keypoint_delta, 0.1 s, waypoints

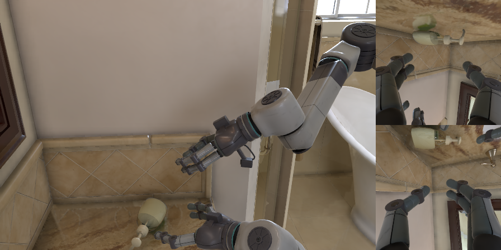R -5 395 674, -81 56 14, -18 -2 -98, 29, tips 0 -24 145, 12 22 146, -12 22 146. L -25 521 606, -71 32 63, -66 0 -75, 92, tips 0 55 146, 12 -54 147, -12 -54 147. Camera 619, 0 42 91, 100 1 0

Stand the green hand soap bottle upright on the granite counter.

R499499500503502504501502495t500500500i500500500m500500500 L482490496527519531509516489t500486500i500511500m500511500
